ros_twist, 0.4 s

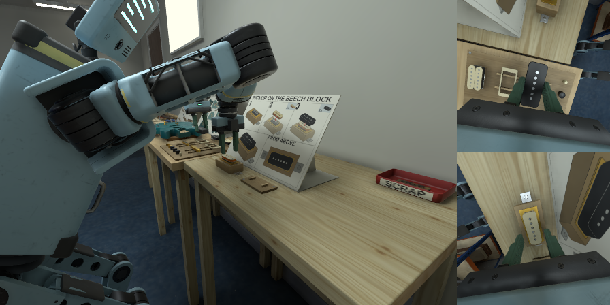R 499 -154 77, 1 -1 -100, 99 -16 2, 42. L 537 93 120, -4 -25 -97, -99 16 0, 35. Base. Camera 23 -746 285, 60 75 -28, 78 -63 -3

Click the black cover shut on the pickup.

right_twist: {linear: {x: -0.022, y: -0.183, z: 0.056}, angular: {x: 0.00, y: 0.00, z: 0.00}}
right_gripper: {position: 0.045}
left_twist: {linear: {x: -0.025, y: -0.171, z: -0.014}, angular: {x: 0.00, y: 0.00, z: 0.00}}
left_gripper: {position: 0.000}
cmd_vel: {linear: {x: 0.000, y: 0.000}, angular: {z: 0.000}}
